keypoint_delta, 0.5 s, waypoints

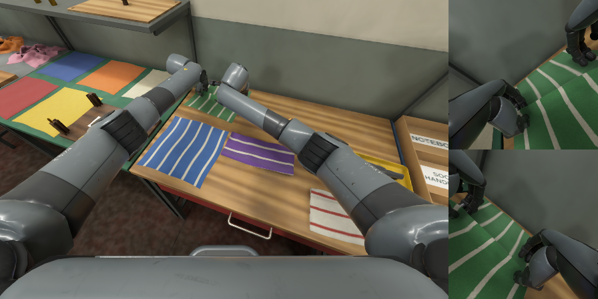R 57 507 621, 0 100 4, 33 -4 94, 27, tips 17 26 124, 26 69 124, 6 69 124, -13 40 67. L -105 510 687, 2 100 6, -34 6 -94, 7, tips 18 -39 120, 25 -63 123, 6 -63 122, -13 -41 62. Base. Head 0 55. Camera 1304, 0 82 57, 100 0 0

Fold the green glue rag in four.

R499505496505500515498500494t500501500i499498501m500496500r500500500 L498503496503499510498499497t500491498i500508499m500507498r500499495 B500500500
